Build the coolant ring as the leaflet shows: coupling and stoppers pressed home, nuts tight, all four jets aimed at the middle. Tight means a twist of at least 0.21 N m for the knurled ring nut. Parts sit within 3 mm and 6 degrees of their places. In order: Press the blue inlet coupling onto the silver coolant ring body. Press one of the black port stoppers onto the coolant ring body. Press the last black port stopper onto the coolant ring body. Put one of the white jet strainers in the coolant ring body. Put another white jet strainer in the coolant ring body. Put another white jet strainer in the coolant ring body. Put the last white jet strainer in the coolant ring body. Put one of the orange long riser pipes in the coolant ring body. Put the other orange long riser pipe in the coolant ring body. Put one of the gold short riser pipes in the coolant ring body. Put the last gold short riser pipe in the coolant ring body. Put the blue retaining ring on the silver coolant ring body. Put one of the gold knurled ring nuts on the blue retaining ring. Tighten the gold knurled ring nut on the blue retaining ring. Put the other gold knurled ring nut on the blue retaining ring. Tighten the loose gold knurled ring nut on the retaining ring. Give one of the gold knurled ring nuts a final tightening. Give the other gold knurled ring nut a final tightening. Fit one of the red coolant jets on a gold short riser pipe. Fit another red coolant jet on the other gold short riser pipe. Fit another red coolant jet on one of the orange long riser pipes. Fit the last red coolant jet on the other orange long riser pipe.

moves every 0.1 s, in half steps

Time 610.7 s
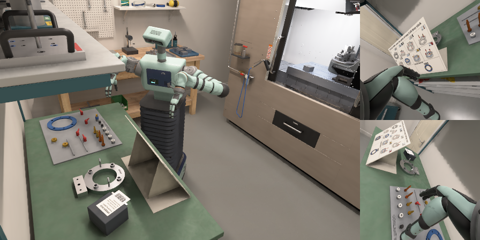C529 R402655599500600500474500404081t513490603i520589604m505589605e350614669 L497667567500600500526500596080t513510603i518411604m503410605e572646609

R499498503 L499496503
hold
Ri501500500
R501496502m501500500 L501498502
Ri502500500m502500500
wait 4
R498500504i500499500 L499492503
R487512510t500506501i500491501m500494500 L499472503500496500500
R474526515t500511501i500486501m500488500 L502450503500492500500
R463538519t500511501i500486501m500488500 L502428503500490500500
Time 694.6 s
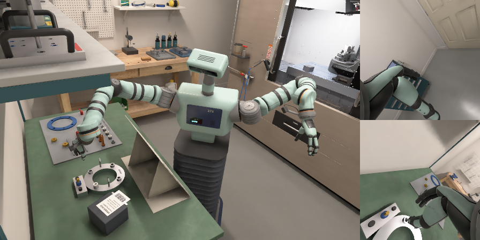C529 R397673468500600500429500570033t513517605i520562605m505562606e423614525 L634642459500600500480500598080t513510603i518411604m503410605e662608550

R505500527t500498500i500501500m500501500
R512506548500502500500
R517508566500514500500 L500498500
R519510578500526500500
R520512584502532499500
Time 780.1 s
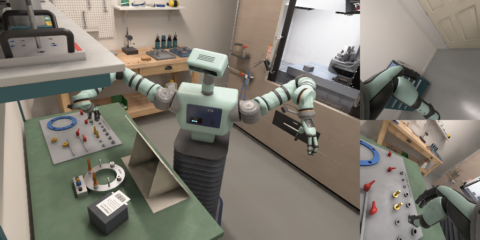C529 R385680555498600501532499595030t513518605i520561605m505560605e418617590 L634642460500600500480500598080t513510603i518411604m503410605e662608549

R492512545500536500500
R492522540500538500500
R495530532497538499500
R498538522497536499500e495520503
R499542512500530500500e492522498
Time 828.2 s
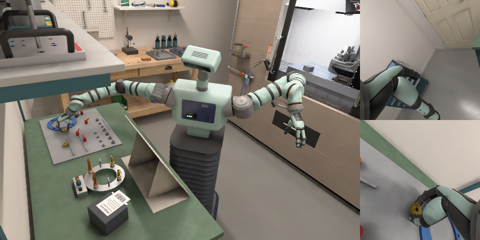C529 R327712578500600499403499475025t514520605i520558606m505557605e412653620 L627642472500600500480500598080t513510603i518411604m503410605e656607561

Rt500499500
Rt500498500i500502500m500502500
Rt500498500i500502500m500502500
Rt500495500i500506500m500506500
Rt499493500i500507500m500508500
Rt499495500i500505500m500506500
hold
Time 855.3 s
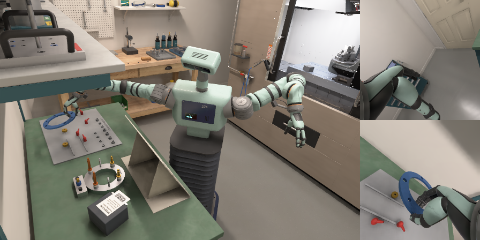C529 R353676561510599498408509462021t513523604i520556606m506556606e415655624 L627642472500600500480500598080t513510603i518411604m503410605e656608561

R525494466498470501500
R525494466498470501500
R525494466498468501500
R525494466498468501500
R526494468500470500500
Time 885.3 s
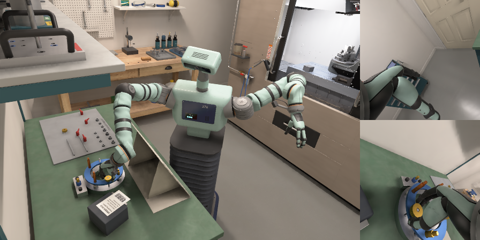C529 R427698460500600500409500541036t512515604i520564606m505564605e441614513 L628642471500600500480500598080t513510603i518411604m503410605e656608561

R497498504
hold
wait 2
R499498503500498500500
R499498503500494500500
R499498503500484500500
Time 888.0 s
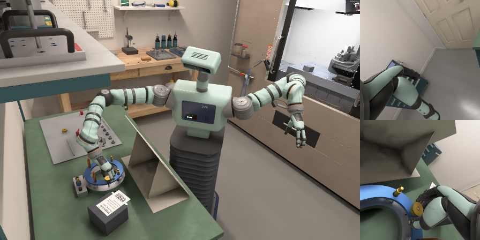C529 R426698460500600500578500438037t512515604i520564606m505564605e407637544 L627642471500600500480500598080t513510603i518411604m503410605e656608561

hold
R500498504500500500500
Rt500503501i500496500m500497500
R501496502t500505501i500494500m500495500
Rt500505500i500494500m500495500
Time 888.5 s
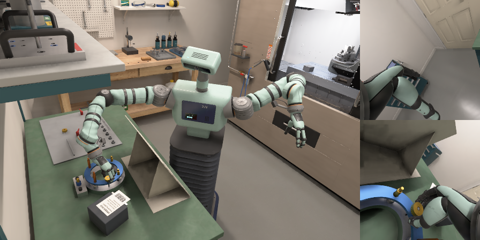C529 R426698461500600500579500438031t512518605i520561606m505561606e407637544 L627642471500600500480500598080t513510603i518411604m503410605e656608561

Rt500506500i500499500m500499500
Rt500506499i500500499
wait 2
Rt501506498i499494499m500495498
Rt502513496i499489498m500491497
Rt502518494i498487497m500488496
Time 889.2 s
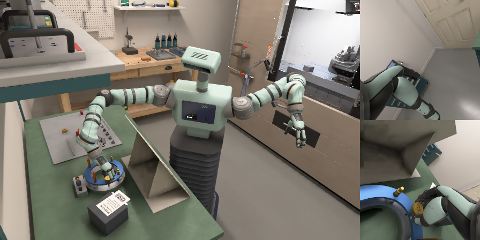C529 R426698461500600500579500438024t513524604i520560605m505560605e407638543 L627642471500600500480500598080t513510603i518411604m503410605e656608561

R499496503500508500500t502518494
R499498503501546502500e494472523
R499498503499584503500
R499496503498592501500m499491497
R499498503497584499500e510444506
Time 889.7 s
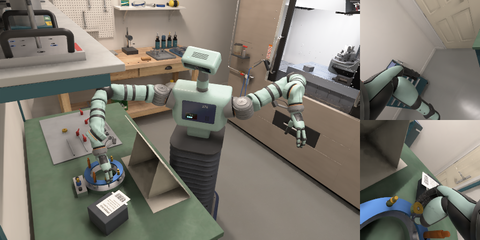C529 R426698461499600501539501408023t513524604i520559605m505559605e407629549 L628642472500600500480500598080t513510603i518411604m503410605e656608561

R499498503499578498500
R499498503500576500500
R499498503500576500500e515478478
R498496501498584501500
R498496501498596501500
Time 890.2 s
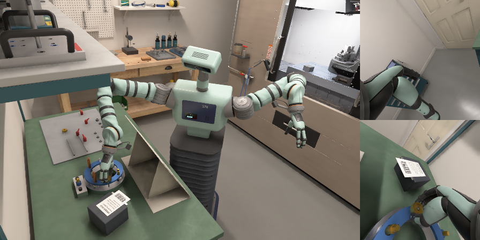C529 R427698461500600501465501406022t514524604i520559605m505558605e411620545 L628642471500600500480500598080t513510603i518411604m503410605e656608561

R498498501498604501500
R497498499500608500500t499518494e555482421
R497498499501608502500
R496498502501610502500
R496496502501598502500t500520493i499491498m500494498
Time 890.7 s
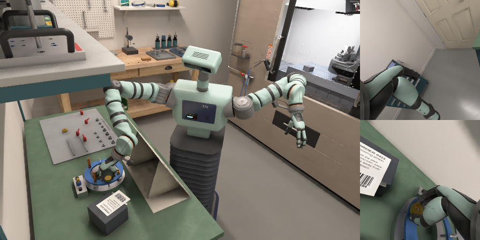C529 R427698460500600500402500480023t513522604i520558605m505557605e425617525 L628642471500600500480500598080t513510603i518411604m503410605e656608561

R496496502501572502500
R496496505500546500500
R496496505500522500500
hold
hold
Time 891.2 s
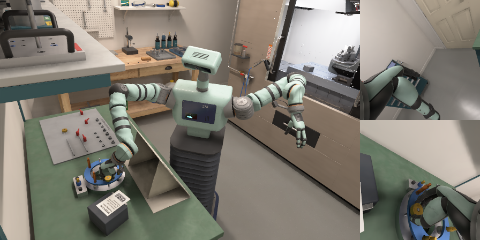C529 R427698460499600500402499518023t511522604i520557605m505557605e432617518 L628642471500600500480500598080t513510603i518411604m503410605e656608561

hold
R499498503
hold
hold
hold
R499498503500500500500
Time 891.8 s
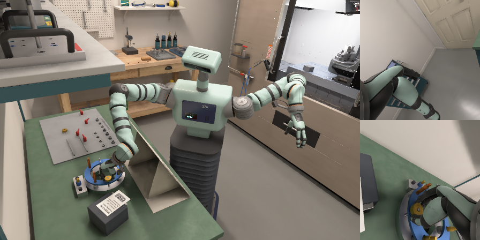C529 R427698460499600500402499518022t511523604i520557605m505558605e433617518 L628642471500600500480500598080t513510603i518411604m503410605e656608561

Rt504520494
hold
hold
hold
hold
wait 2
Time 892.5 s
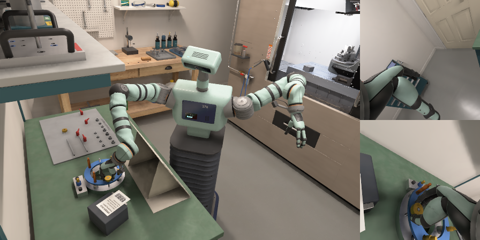C529 R427698460499600501402499518022t511523604i520557605m505558605e433617518 L628642471500600500480500598080t513510603i518411604m503410605e656608561

R497496504500498500500t503517495i499493498
R496496505499492498500t501507498i499497499m500497499
R496496505499484498500t500499500i500501500m500501500
R497496506500470500500
R497496506500438500500t499499500i500502500m500503500
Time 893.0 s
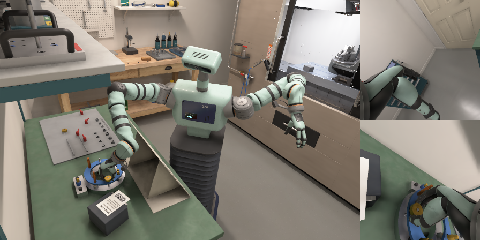C529 R427698460499600500400499498026t512520604i520559605m505559605e430616520 L628642471500600500480500598080t513510603i518411604m503410605e656608561

R497498504501408497500t499499500i500502500m500503500
R498498505501394497500t499496499i500505500m500505500
R498496505499390498500t500495500i500504500m500503500
R499496503497390499500e446516577
R499498503497394499500t501498500m501500500
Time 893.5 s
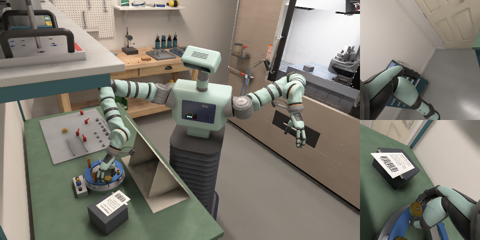C529 R427698461499600501447501415036t512515604i520563605m505563605e413620539 L627642472500600500480500598080t513510603i518411604m503410605e656608561

R501498502499402498500
R499498503501410497500t501500500
R499496503498416496500
R498494501496420497500e484532517
R497494499497422499500e482556509 Le500502496
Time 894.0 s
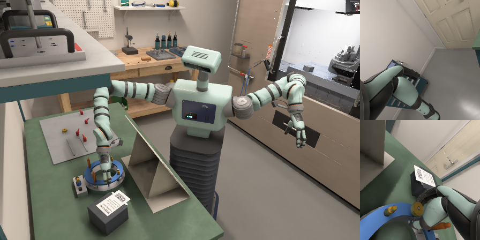C529 R426698461499600501526501403036t513515604i520563605m506563605e408624549 L628642471500600500480500598080t513510603i518411604m503410605e656608561

R496496502499416498500
R498496501500402496500
R502494499498408496500
R503496501498432496500
R503496501499460498500e511530474
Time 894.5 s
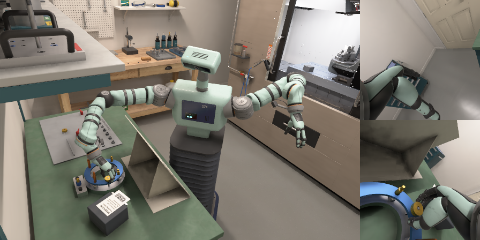C529 R426698460500600500585500447036t513515604i520564605m506563605e408639542 L627642471500600500480500598080t513510603i518411604m503410605e656608561

hold
hold
R500496504500500500500
hold
hold
hold
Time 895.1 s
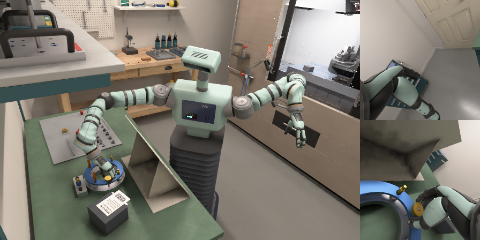C529 R426698461500600500586500450036t513515604i520564605m506563605e408641541 L627642471500600500480500598080t513510603i518411604m503410605e656608561

hold
R503496501
hold
R503498501
hold
hold
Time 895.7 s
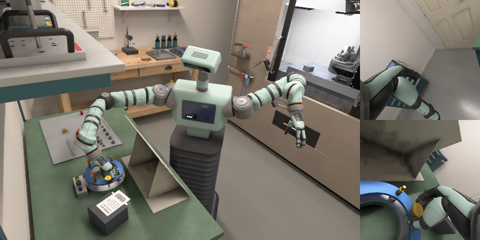C529 R427698460500600500586500450036t513515604i520564605m506563605e408641541 L627642471500600500480500598080t513510603i518411604m503410605e656608561

Rt500503500i500497500m500497500
Rt500505500i500495500m500495500
hold
Rt500504500i500495500m500495500
Rt500504500i500495500m500501500
Rm500501500
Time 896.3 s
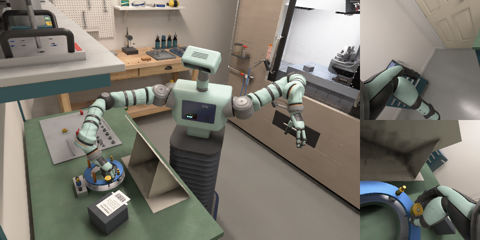C529 R427698460500600500586500450026t513520604i520557605m506560605e408641541 L628642471500600500480500598080t513510603i518411604m503410605e656608561

Rt500499500i499500500m500499500
Rt500507499i499496499m500494499
Rt501513497i499493498m499491498
Rt501512497i499494498m499493498
R499496503500510500500t501512496i499493498m500493497
R499496503501550502500
R499498503501588502500t501512497
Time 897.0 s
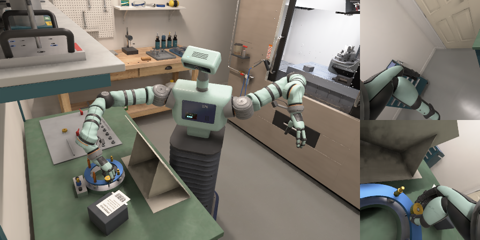C529 R427698460500600501577501436023t513522604i520557605m506558605e407639544 L628642471500600500480500598080t513510603i518411604m503410605e656608561

R499498503500598500500t501514496i499492498m499492497
R499496503498594501500t501516495i499491497m499491497e501442520 Le501500497
R499498503498588501500t502517495i498490498m499490497
R499498503499584498500
R502496504499586498500
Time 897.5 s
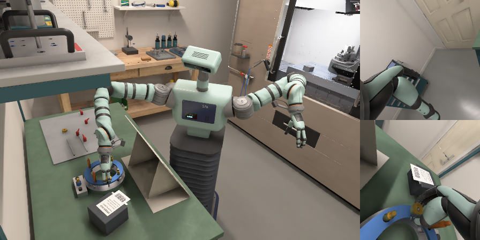C529 R427698460500600501501501400022t513523604i520557605m505558605e407626549 L628642471500600500480500598080t513510603i518411604m503410605e656608561

R499496503498594501500i498490497e518484465
R499496503499604503500
R501496502499608503500
R500498500501608502500e549488422
R498498501501608502500
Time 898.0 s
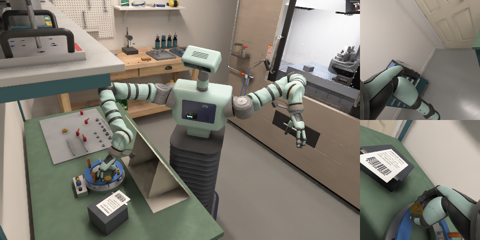C529 R427698460501600500418501443022t514522604i520557605m505557605e415623535 L628642471500600500480500598080t513510603i518411604m503410605e656607561

R499496503501602502500t500518494e565484422 Le499498498
R499496503501580502500
R499496503501554502500
R499496503500528500500
R500496504
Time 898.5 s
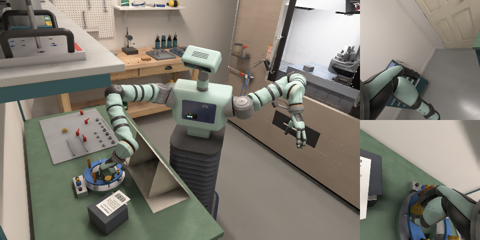C529 R427698460500600500400501504022t512522604i520556605m505557605e426620522 L628642471500600500480500598080t513510603i518411604m503410605e656607561

hold
hold
R500496504500496500500t500513496i499493498m500494498
R500496504500492500500t500504499i500498499m500498499
R500496504500484500500t500499500i500501500m500501500
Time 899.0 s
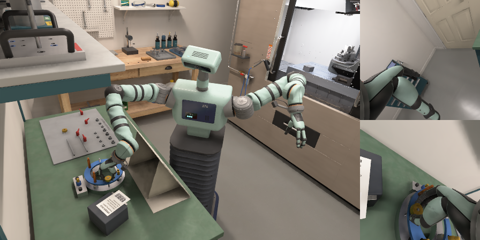C529 R427698460500600500400500502023t513522604i520557605m505558605e426620522 L628642471500600500480500598080t513510603i518411604m503410605e656607562

R500496504500470500500t500499500i500501500m500501500
R499496503500442500500t499498500i500502500m500502500e467502536
R497496504502416499500t499498500i500502500m500502500
R498498505500404500500t499495500i500505500m500505500
R499496503499402498500m500504500
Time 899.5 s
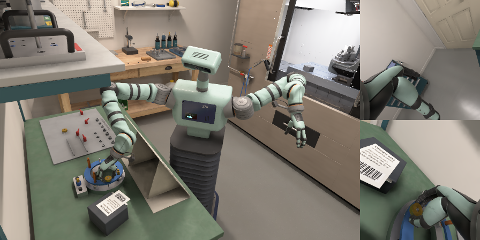C529 R427698460500600501417500445030t513518604i520561605m504561605e416622534 L628642471500600500480500598080t513510603i518411604m503410605e655608561

R499498503499400498500i500503500m501503500e459510567
R499498503499402498500
R500498504499406498500
R497496504499408498500
R496496502499412498500
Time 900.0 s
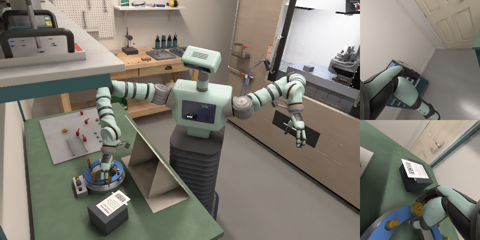C529 R427698461499600502493502400036t512515604i520564605m505564605e408625548 L628642472500600500480500598080t513510603i518411604m503410605e656608561

R497496499498418496500e488538511 Le502500499
R497496499498416496500e487568505
R498496501499408498500
R501496502498412496500
R503496501498432496500
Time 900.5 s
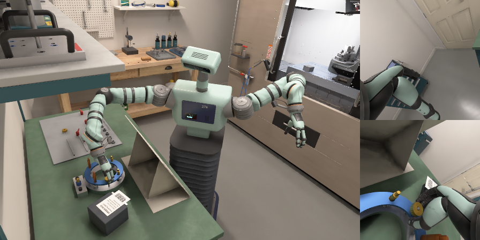C529 R426698461499600501568501427037t512515604i520564605m505564605e406638547 L627642471500600500480500598080t513510603i518411604m503410605e655608561

R503496501499458498500
R501496502499482498500
hold
hold
hold
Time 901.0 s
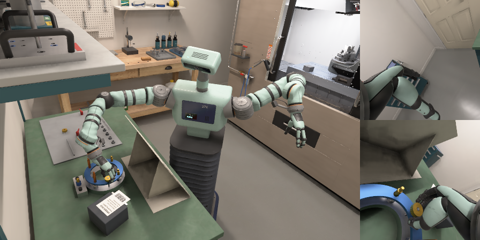C529 R426698461501600500581499441037t512515604i520564605m505564605e407641544 L627642472500600500480500598080t513510603i518411604m503410605e655608561

Rt501505500i500495500m500495500
hold
Rm500495500
Rt500504500i500501500m500499500
Rt500503500i500501500
Rt500503500m500501500
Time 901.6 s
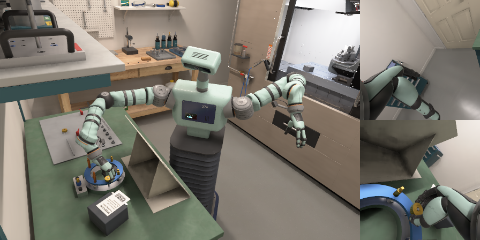C529 R426698460501600500581500441027t513521604i520561605m505561606e407641543 L628642471500600500480500598080t513510603i518411604m503410605e655608561

Rt500504500
hold
R501498502501520502500t500501500i500499500m500498499e498484505
R501498502501560502500t500508498i499495499m500494498
R502496504501588502500t501516495i499491498m500490497
R502496504500590500500t502519494i499490498m499490497
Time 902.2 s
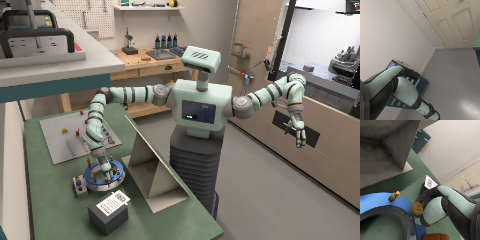C529 R426698460499600502552502415024t512524604i520560605m506560605e406634549 L627642471500600500480500598080t513510603i518411604m503410605e656608561

R502496504497586499500t503518494i499490498m499490497
R504496503497586499500t504518494i499490498
R504496503500586500500
R503496501500590500500
R502496499498596501500e520488457
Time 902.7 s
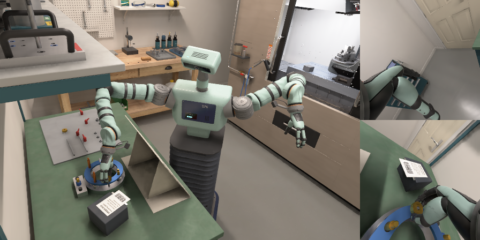C529 R427698461501600501472502404023t512524604i520560605m505559605e407627548 L627642471500600500480500598080t513510603i518411604m503410605e656608561

R502496499499602503500
R502496499501602502500
R501496497501602502500e547486423
R499496498501602502500
R499494498502588504500
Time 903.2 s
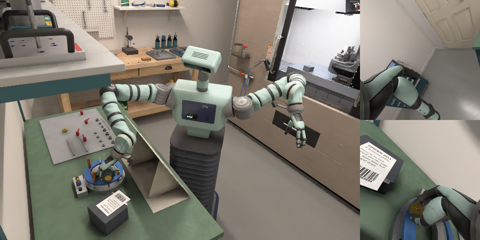C529 R427698460502600500405502468023t512523604i520558605m505558605e418624530 L628642471500600500480500598080t513510603i518411604m503410605e656608561

R499494498502566504500
R498494501501540502500
hold
hold
R499498503500500500500
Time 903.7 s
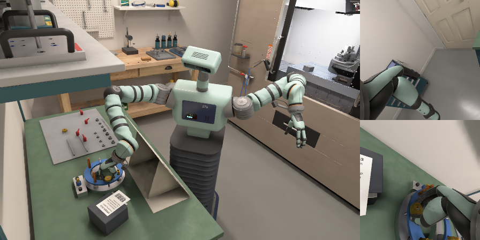C529 R427698460501600500400501500023t512523604i520558605m505558605e424623523 L628642471500600500480500598080t513510603i518411604m503410605e656608561

Rt504520493m500493498
hold
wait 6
R498496501500498500500t503513496i499494498m500495498
R496496502500494500500t501503500i500499500m500499500
R496494500498484501500t500499500i500501500m500501500
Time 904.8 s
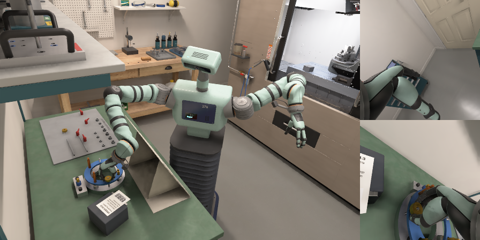C529 R427698460501600500400501496025t512522604i520559605m505558605e424623523 L628642471500600500480500598080t513510603i518411604m503410605e656608561

R496494500498470501500t500499500i500502500m500502500
R497498504500440500500t500499499i500502500m500503500
R497498504499412498500t500499499i500503500m500503500
R498498505499400498500t500495500i500504500m500504500
R498496505500398500500t500494500i500502500
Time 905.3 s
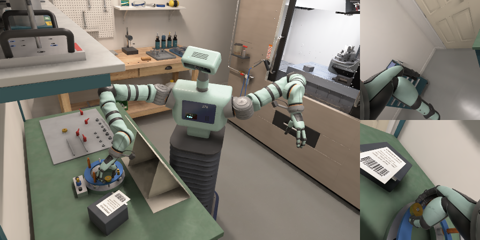C529 R427698460501600501426501432033t512518604i520563605m505562605e413625536 L628642472500600500480500598080t513510603i518411604m503410605e656608561

R497496504499398498500t500496500e464508567
R499498503497398499500t500498500
R500498504497404499500
R499496503499410498500
R498496501499414498500
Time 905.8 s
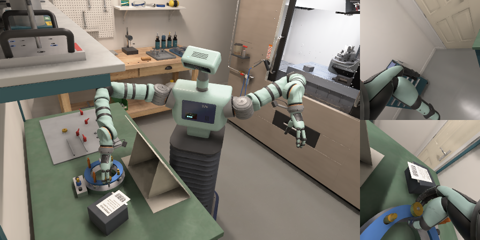C529 R427698461499600502508502400037t512514604i520563605m505564605e407628549 L628642472500600500480500598080t513510603i518411604m503410605e656608561

R497496499499416498500e492538502 Le501502497
R498496501499414498500
R499498503498406496500
R500496500498406496500
R503496501498426496500
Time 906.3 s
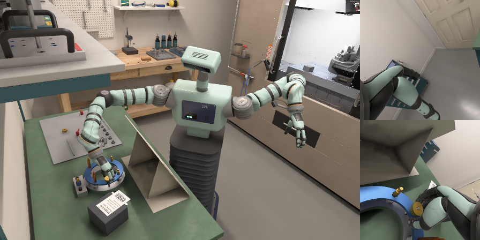C529 R426698460500600500579500439037t512514604i520563605m505564605e407639545 L627642471500600500480500598080t513510603i518411604m503410605e656608561

R503496501499450498500
R501498502500476500500
hold
hold
R501496502500500500500
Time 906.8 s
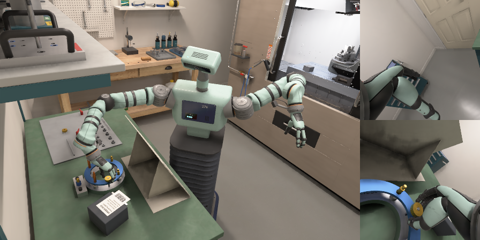C529 R426698460500600500588500452037t512514604i520563605m505564605e409642541 L627642472500600500480500598080t513510603i518411604m503410605e656608561

R501496502
Rt500504500i500496500m500496500
Rt500505500i500495500m500495500
hold
Rt500504500i500495500m501495500
Rt500504500i499500500m501500500
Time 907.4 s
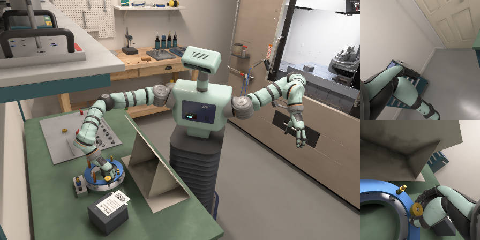C529 R426698460500600500588500452028t513519604i521559605m505559605e409642540 L628642471500600500480500598080t513510603i518411604m503410605e656608561

hold
Rt500501501
Rt500504499i500495499m500495499
Rt501511497i499490498m499491497
Rt502519493i499487497m499488496
R499498503500514500500t502518494
